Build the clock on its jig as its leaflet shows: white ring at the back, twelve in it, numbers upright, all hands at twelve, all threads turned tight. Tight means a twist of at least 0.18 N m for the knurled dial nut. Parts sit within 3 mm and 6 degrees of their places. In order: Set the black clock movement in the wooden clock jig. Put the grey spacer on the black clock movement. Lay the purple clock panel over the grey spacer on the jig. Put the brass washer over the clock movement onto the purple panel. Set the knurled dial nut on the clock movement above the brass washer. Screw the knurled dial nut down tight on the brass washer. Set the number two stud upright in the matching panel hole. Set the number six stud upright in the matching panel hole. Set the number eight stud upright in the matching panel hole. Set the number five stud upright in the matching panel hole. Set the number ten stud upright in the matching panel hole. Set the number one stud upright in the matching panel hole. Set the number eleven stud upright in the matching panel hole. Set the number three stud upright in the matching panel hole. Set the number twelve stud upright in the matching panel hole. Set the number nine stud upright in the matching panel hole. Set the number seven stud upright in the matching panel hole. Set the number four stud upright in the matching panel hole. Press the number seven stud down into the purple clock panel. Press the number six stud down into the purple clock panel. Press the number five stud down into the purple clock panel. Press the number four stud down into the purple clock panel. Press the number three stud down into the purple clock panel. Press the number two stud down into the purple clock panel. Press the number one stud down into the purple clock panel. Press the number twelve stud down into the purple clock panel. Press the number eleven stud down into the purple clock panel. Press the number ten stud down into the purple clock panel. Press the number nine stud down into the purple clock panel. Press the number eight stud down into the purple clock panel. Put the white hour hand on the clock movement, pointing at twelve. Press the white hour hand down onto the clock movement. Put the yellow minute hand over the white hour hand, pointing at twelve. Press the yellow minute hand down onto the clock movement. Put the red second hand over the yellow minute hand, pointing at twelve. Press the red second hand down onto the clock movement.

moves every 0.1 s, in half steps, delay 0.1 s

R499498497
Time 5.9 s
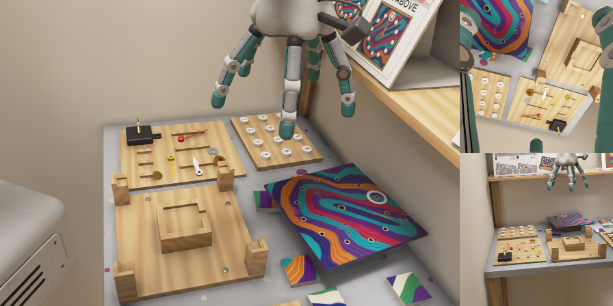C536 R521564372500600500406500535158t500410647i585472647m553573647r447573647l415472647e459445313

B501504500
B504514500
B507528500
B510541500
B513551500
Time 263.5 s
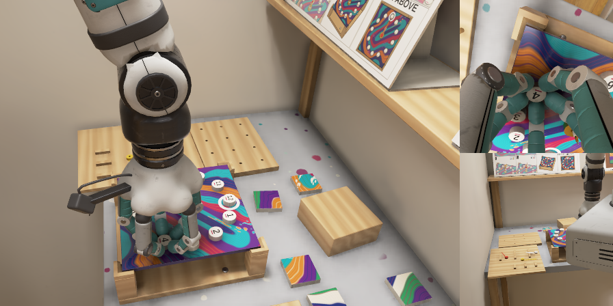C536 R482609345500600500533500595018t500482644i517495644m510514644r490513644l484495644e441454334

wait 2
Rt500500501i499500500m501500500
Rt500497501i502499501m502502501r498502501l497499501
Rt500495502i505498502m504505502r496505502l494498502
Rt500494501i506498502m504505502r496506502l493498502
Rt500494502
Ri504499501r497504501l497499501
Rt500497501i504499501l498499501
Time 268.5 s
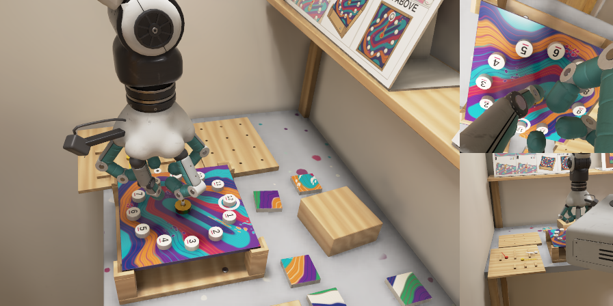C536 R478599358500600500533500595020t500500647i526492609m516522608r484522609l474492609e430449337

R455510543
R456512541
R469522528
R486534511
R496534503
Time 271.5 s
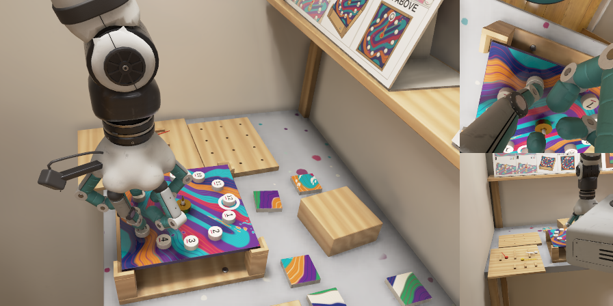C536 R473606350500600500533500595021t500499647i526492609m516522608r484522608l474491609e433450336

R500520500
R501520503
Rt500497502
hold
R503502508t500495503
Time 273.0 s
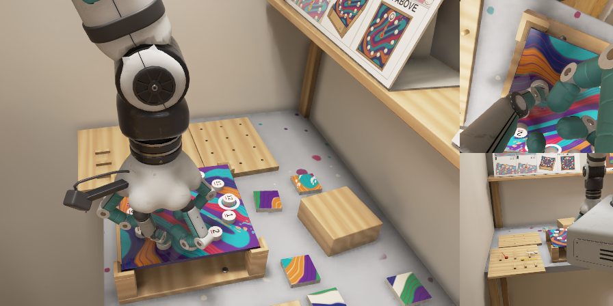C536 R482607344500600500533500595022t500503645i526492609m516522608r484522608l474491609e439453333

R502516505
R502502505t500495503
R506488507t500494504
R522484504t500494503
R540486499t500498501
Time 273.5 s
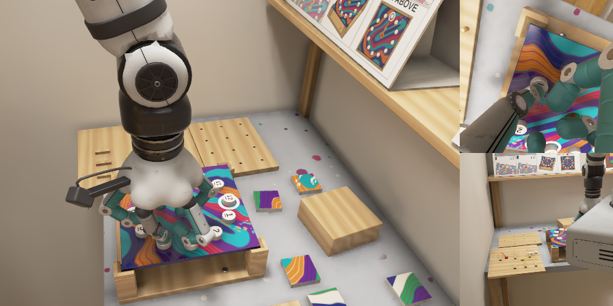C536 R483606345500600500532500595021t500499647i526492609m516522608r484522608l474491609e438453333

R546496497t500501499
R538504500t500502499
R522514501t500502499
R504520500
R498518499
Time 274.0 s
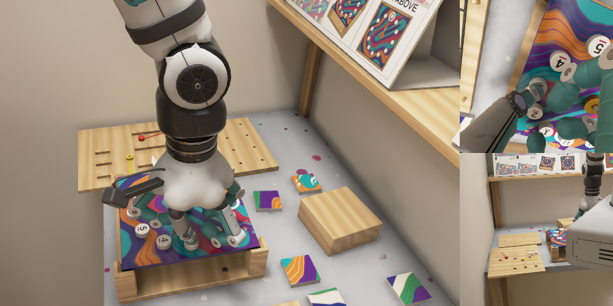C536 R492607344500600500533500595021t500501646i526492609m516522608r484522608l474491609e443455333

R500520500
R501520503
R502516505t500495503
R501502507
R505488509t500493504
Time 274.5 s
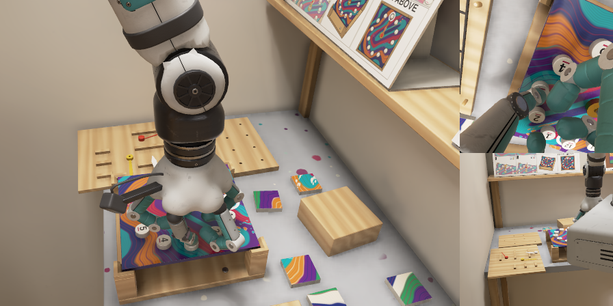C536 R492607344500600500533500595022t500503645i526492609m516522608r484522608l474491609e444456333

R520484514
R534486521t500498501
R536496522t500502499
R532504517
R517514510
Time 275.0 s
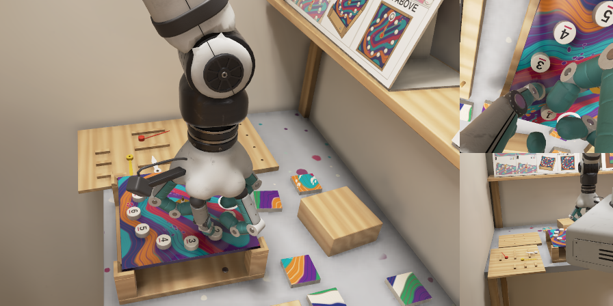C536 R499605349500600500532500595021t500499647i526492609m516522608r484522608l474491609e444457334

R505520503
R498518499
R499520502
R499520502
R500516504t500496502
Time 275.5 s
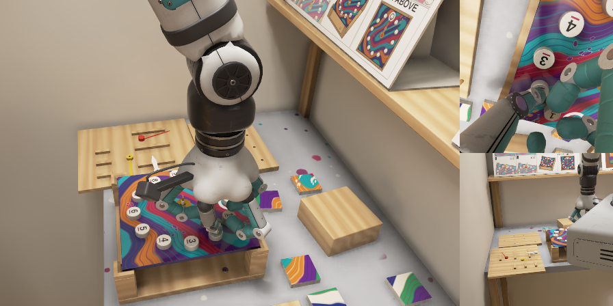C536 R500607349500600500533500595022t500503645i526492609m516522608r484522608l474491609e447459335

R500502504t500494503
R500488504t500494504
R499484502t500495503
R498484499t500498501
Rt500501499
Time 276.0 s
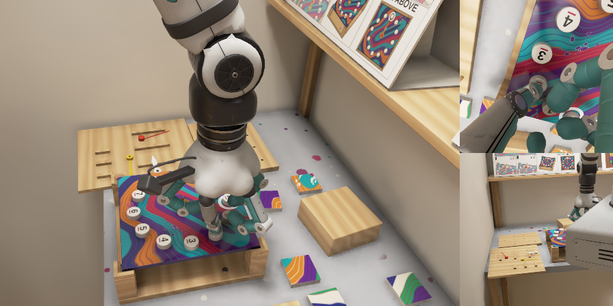C536 R501605350500600500532500595022t500498648i526492609m516522608r484522608l474491609e446458335

R498496499t500502499
Rt500502499
hold
R499498502
R509498518
R521500536
R522504542
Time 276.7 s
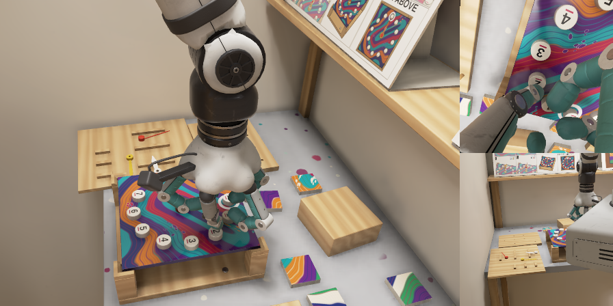C536 R501604351500600500533500595020t500500647i526492609m516522608r484522608l474491609e446458336

R518508533
R508514517
R502520505
R498518499
R498520499
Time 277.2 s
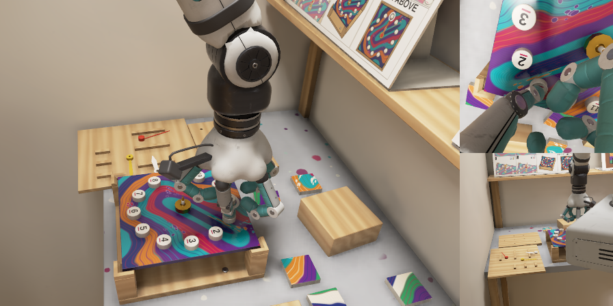C536 R505607358500600500533500595021t500502645i526492609m516522608r484522608l474491609e449461339

R499520502t500497502
R500516504t500495503
R500502504
R500488509t500493504
R500484524t500494504
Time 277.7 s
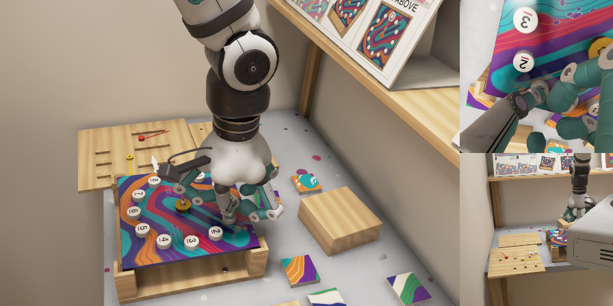C536 R505607357500600500533500595022t500503645i526492609m516522608r484522608l474491609e449462339

R498486541t500498501
R497494545t500502499
R498504537
R500514520t500502499
R497520505
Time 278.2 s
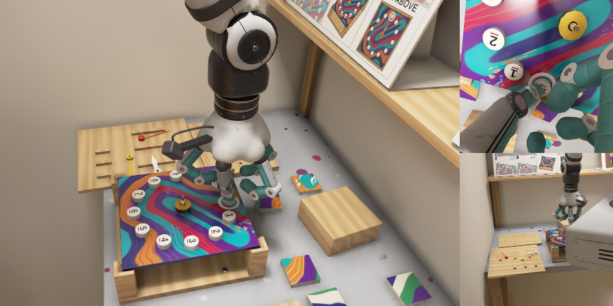C536 R505605367500600500533500595021t500499647i526492609m516522608r484522608l474491609e448462344

R496518498
R497522501
Rt500497501
R500516504t500496502
R500502504t500495503
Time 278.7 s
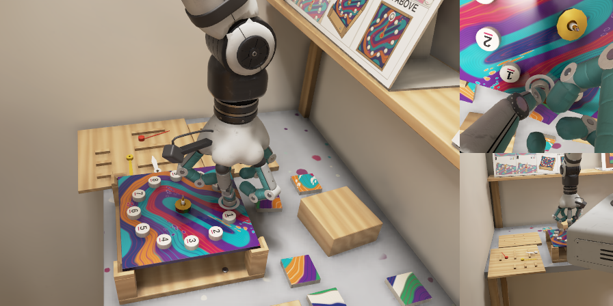C536 R505607367500600500533500595022t500503645i526492609m516522608r484522608l474491609e449463344

R497488507
R485484522t500496502
R477486535t500499500
R476494537t500501499
R479504530t500502499
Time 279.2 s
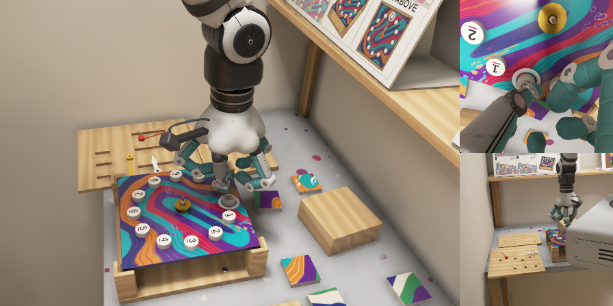C536 R503605372500600500533500595021t500498647i526492609m516522608r484522608l474491609e446461346

R488514516
R496520505
R500518500
R500520500
R501520503t500497502
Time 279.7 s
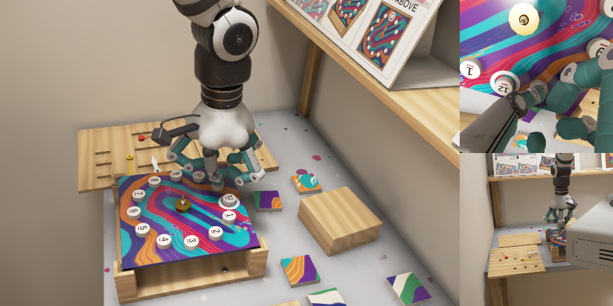C536 R500607376500600500533500595022t500502645i526492609m516522608r484522608l474491609e447463349

R501516503
R501502503t500495503
R497488505t500494504
R481484513
R462484520t500498501
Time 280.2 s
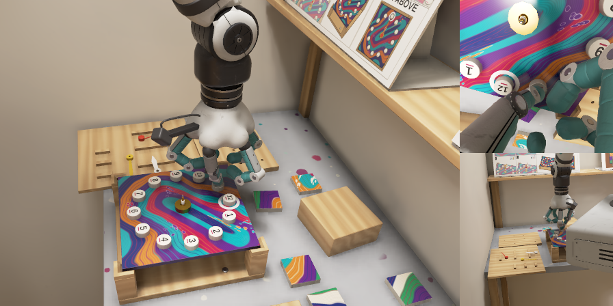C536 R500606376500600500532500595020t500500647i526492609m516522608r484522608l474491609e446462348

R458494520t500502499
R466504517
R480514510
R493520501t500501499
R501520498
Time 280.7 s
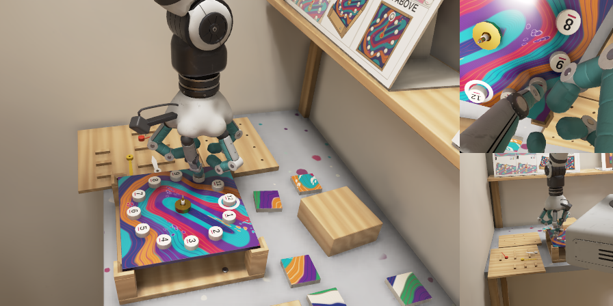C536 R492606381500600500533500595020t500500647i526492609m516522608r484522608l474491609e442460351

R500522500t500498501
hold
R502516505t500495503
R502502505t500494503
R498488504t500494503
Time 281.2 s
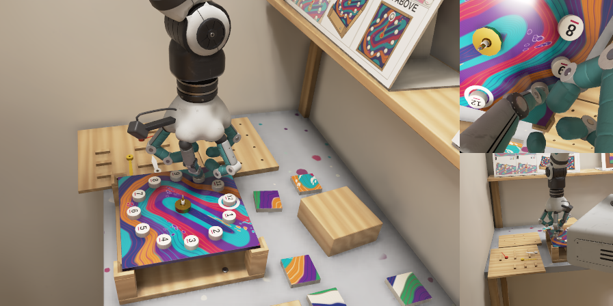C536 R492607380500600500533500595022t500503644i526492609m516522608r484522608l474491609e443461351

R479484501t500495503
R458486500t500499501
R451494497t500502499
R460502496
R477514498
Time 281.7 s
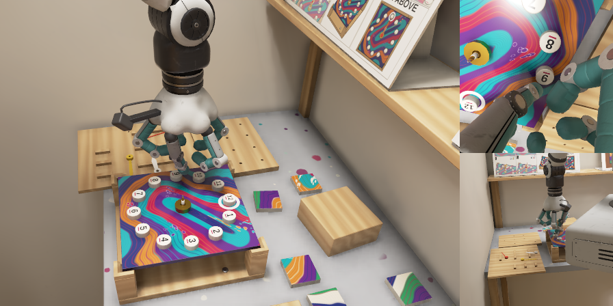C536 R485605381500600500533500595021t500498648i526492609m516522608r484522608l474491609e438457350

R494520499
R499520497
R500520500
R501520503t500497502
R503516504
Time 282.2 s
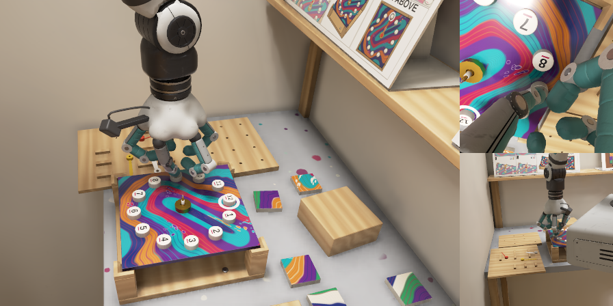C536 R482607381500600500533500595022t500503644i526492609m516522608r484522608l474491609e438458351

R502502505t500495503
R498488504t500494504
R482484491t500495503
R465484477t500498501
R459494474t500501499
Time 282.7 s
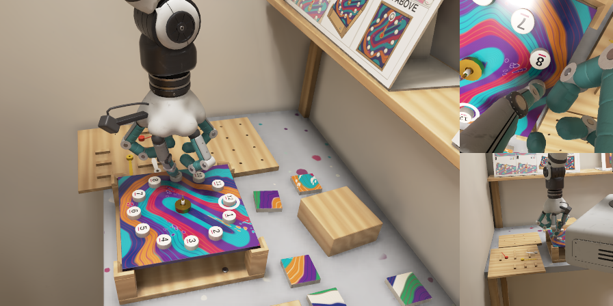C536 R480606381500600500532500595021t500498648i526492609m516522608r484522608l474491609e436456350

R466504479t500502499
R479514488
R494520495
R499520497
R500522500
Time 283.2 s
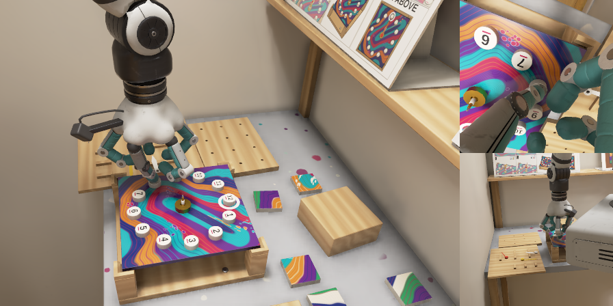C536 R473607376500600500533500595021t500501646i526492609m516522608r484522608l474491609e434454349

hold
R503516504t500495503
R504502506t500494503
R504486506t500493504
R501468503t500494503
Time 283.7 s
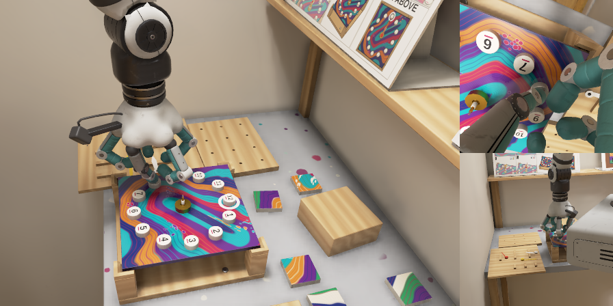C536 R473607376500600500533500595022t500502645i526492609m516522608r484522608l474491609e434454349

R499458497t500499501
R499470497t500502499
R499488497
hold
hold
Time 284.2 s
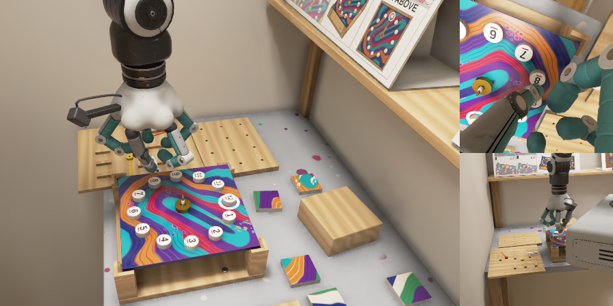C536 R473600376500600500533500595021t500499647i526492609m516522608r484522608l474491609e430451346

hold
hold
R501500498
hold
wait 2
R486504507
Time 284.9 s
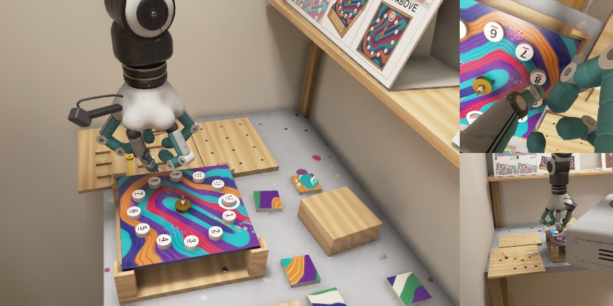C536 R474600376500600500533500595020t500500647i526492609m516522608r484522608l474491609e430451346

R467510518500498500500
R442518534
R419526550500498500500
R404532559500496500500
R398532562
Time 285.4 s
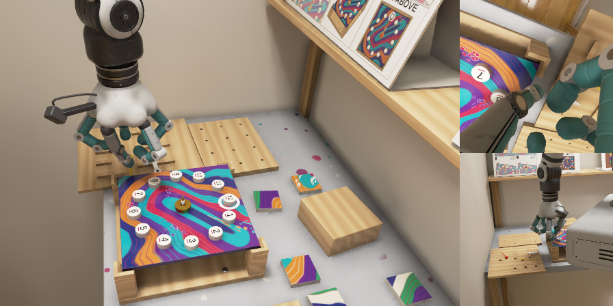C536 R460605385500600500531500595020t500500647i526492609m516522608r484522608l474491609e427452352

R397532564502496501500
R397532564502496501500
R400532561502496501500
R410530555502496501500
R432522541
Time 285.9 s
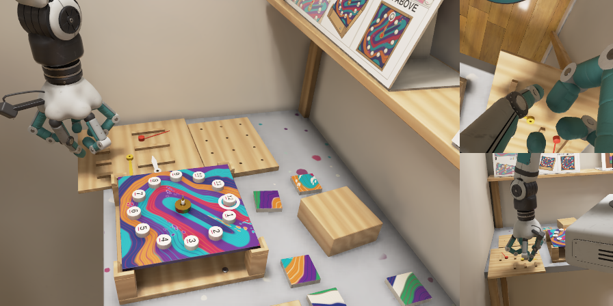C536 R433614402501600499528500596020t500500647i526492609m516522608r484522608l474491609e417456368

R458512524501498503500
R481504511
hold
R501498498502500501500
hold
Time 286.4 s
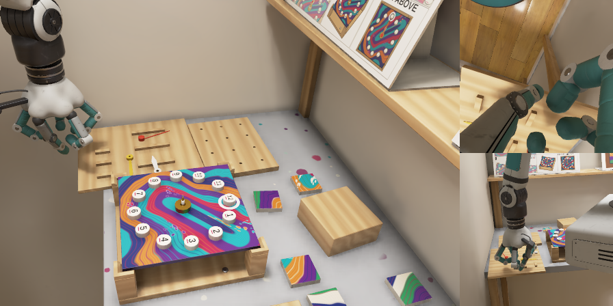C536 R425617407500600500526500596020t500500647i526492609m516522608r484522608l474491609e412459374

R501500498
R503510499
R504520500
R503528499
R503530499
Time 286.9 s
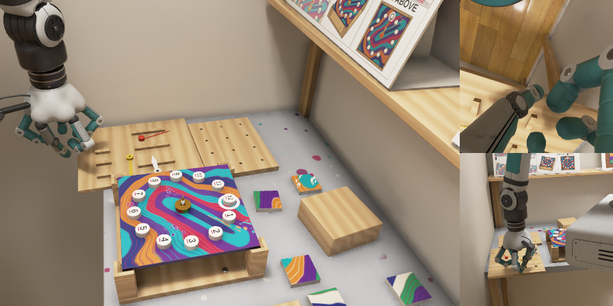C536 R425620408500600500527500596020t500500647i526492609m516522608r484522608l474491609e413461376

R511522501
R521510503
R530502507
R536500508
R543500512
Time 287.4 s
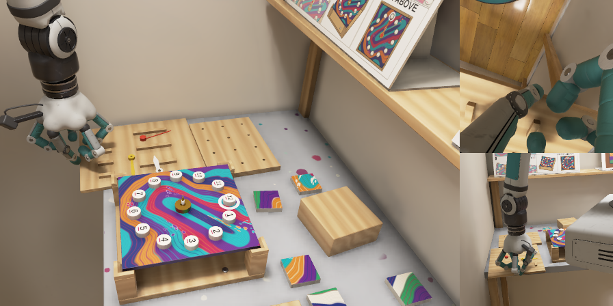C536 R430624409500600500526500596021t500499647i526492609m516522608r484522608l474491609e417465379

R549500512
R552498516t500501499
R552498516
R551500513
R549500512
